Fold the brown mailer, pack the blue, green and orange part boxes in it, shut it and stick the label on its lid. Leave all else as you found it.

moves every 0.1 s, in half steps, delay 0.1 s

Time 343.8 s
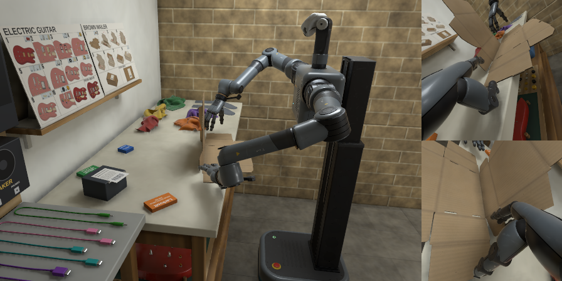C521 R507632650495600504443500418096t516487622i529605624m506607625r482607621e586550720 L508654518487593534535537414072t535440602i533357596m506346601r478356597e593571474

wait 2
B498500502
B488500511
B472499525
L509498497 B460499536
R514492493 B458498537
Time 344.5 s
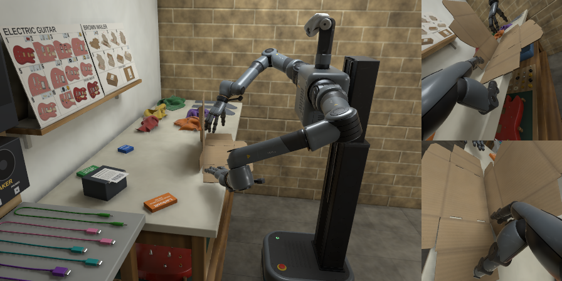C521 R513632641495600503448501415096t516487622i529605624m506607625r482607621e589550716 L524655509485593533541536416072t535440602i533357596m506346601r478356597e612571471

B465499530
B480500517
R486510507 L485504505
hold
R494504502
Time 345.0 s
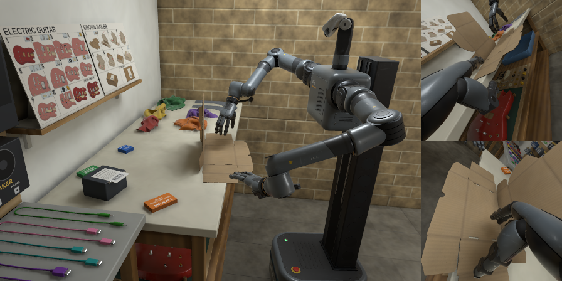C521 R521632633495600503453501412096t516487622i529605624m506607625r482607621e592550712 L539654502482593532546537419072t535440602i533357596m506346601r478356597e630571469

hold
hold
hold
R496502501
hold
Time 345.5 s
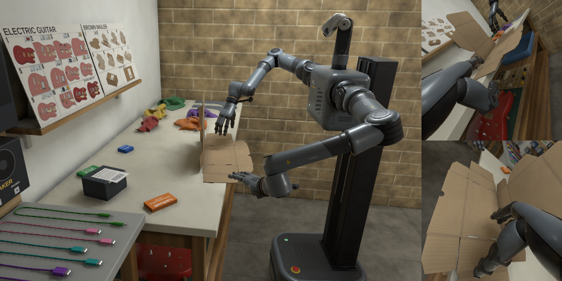C521 R522632633495600503453500412096t516487622i529605624m506607625r482607621e592550712 L539654502482593532545537419072t535440602i533357596m506346601r478356597e629571469

hold
hold
hold
hold
hold
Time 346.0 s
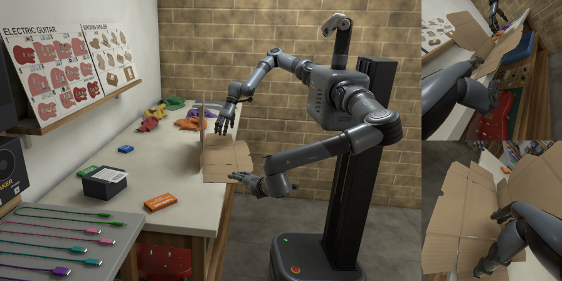C521 R522632633495600503453500412096t516487622i529605624m506607625r482607621e592550712 L540654502482593532545537419072t535440602i533357596m506346600r478356597e629571469

hold
hold
hold
hold
hold
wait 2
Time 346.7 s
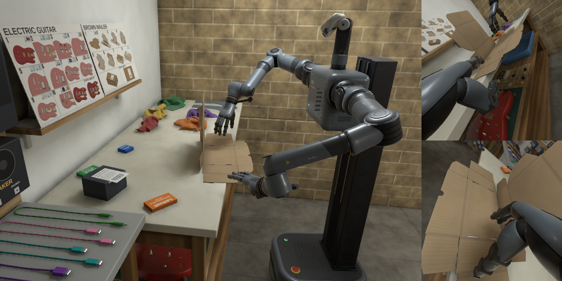C521 R522632633495600503453500412096t516487622i529605624m506607625r482607621e592550712 L540654502482593532545537419072t535440602i533357596m506345600r478356597e629571469

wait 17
Lm500499498
hold
hold
Lm500497496
hold
hold
Lm500498497
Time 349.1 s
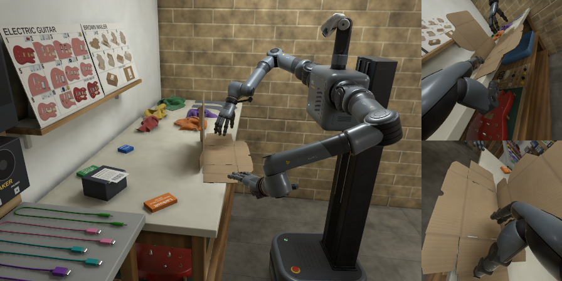C521 R522632633495600503453500412096t516487622i529605624m506607625r482607621e592550712 L540654502482593532545537419072t535440602i533357596m506345600r478356597e629571469

Lm500499498
hold
Lm500498497
hold
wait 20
R487506477501490502500 L531522521505500502500e528522501
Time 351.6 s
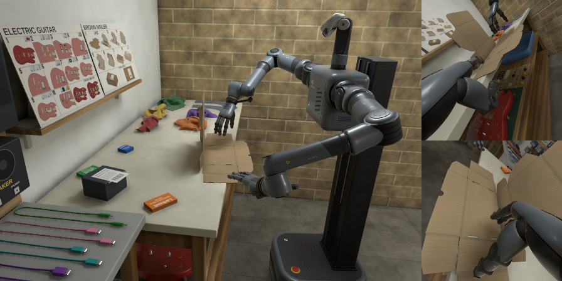C521 R522632633495600503453500412096t516487622i529605624m506607625r482607621e592550712 L540654502482593532545537419072t535440602i533357596m506346601r478356597e629571469

R475512454501482504500 L562546542511502507500e554548504
R471512442503480503500 L572554546513502508500e572564510
R471512442503480503500 L569552545512500509500e575574520
R470512445501478504500 L560558549510500505500e570578528
R470512447501478504500 L547562555508500504500e547570530
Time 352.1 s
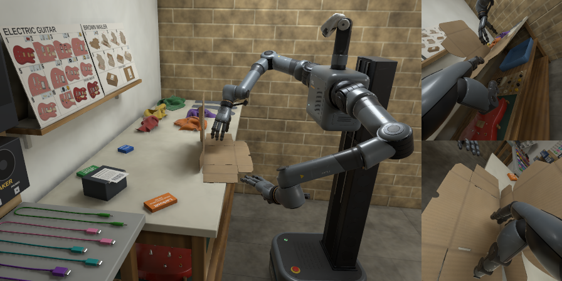C521 R515635620492600504469501405096t516487622i529605624m506607625r482607621e578554702 L556666513477588541542547423072t535440602i533357596m506346601r478356597e647589473

R472520451501480504500 L527564565505500502500e517556524
R474528456501484504500 L509560571e494546519
R484538474501490502500 L498538584e485532512
R495544491 L498516596e485518505
R501540502499500503500 L502504599e484510502
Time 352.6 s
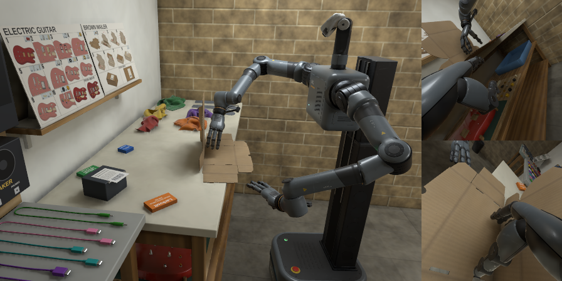C521 R508643609489599504483502401096t516487622i529605624m506607625r482607621e569561693 L560681533476587544542550424072t535440602i533357596m506346601r478356597e647600478

R503530501 L504498599e479508501
R502524499 L501498597e471510502
R499522498 L498498596e460510502
R500524500i500502499 L499498598e447508500
R501530502 L500498596e429500498
